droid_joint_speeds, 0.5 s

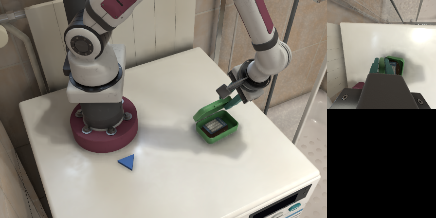R joints 11 38 112 12 60 -77, 314 28 64, -21 42 -88, 40 -79 -47, 17. Camera 147 -634 710, 1 70 -71, 100 -2 -1

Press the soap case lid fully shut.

[0.05, 0.05, -0.07, -0.03, 0.09, -0.06, 0.43]
